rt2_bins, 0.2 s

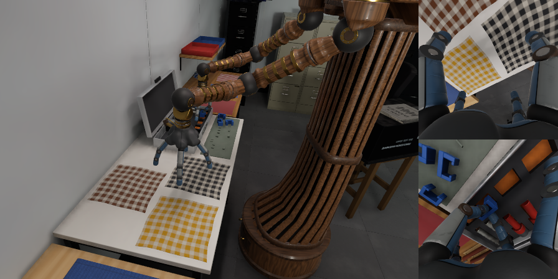R 626 -321 899, 0 0 -100, 98 -19 0, 5, tips 0 -12 179, 136 0 165, 0 12 179, -138 0 163. L 670 385 1000, 0 0 -100, 0 -100 0, 195, tips 0 110 179, 110 0 179, 0 -110 179, -110 0 179. Base. Camera 577 1213 1640, -1 -85 -53, -100 -3 6

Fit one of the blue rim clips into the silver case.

0 128 127 126 128 128 128 255 128 133 125 120 128 133 128 122 122 133 128 131 128 128 128 128 128 128 0 128 128 128 128 128 128 128 128 128 128 128 128 128 128 128
